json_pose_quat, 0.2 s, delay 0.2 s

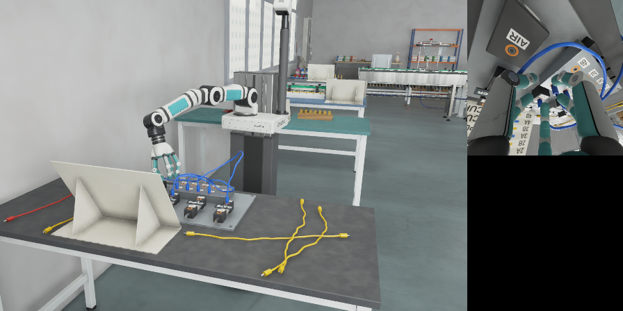R 840 -31 915, 14 35 -93, 8 93 36, 48, tips 0 -35 148, 29 -10 146, 18 25 147, -18 25 147, -29 -9 147. Base. Camera 2193 907 1499, -87 -40 -29, -42 91 1
{"arm": {"position": [0.840, -0.031, 0.915], "rotation": [0.060, 0.052, 0.980, 0.182], "gripper": 0.048, "thumb": [0.000, -0.035, 0.148], "index": [0.029, -0.010, 0.146], "middle": [0.018, 0.025, 0.147], "ring": [-0.018, 0.025, 0.147], "little": [-0.029, -0.009, 0.147]}, "base": [0.000, 0.000, 0.000]}

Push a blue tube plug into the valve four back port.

{"arm": {"position": [0.840, -0.041, 0.920], "rotation": [0.061, 0.051, 0.980, 0.183], "gripper": 0.044, "thumb": [0.000, -0.029, 0.147], "index": [0.030, -0.010, 0.147], "little": [-0.030, -0.009, 0.147]}}
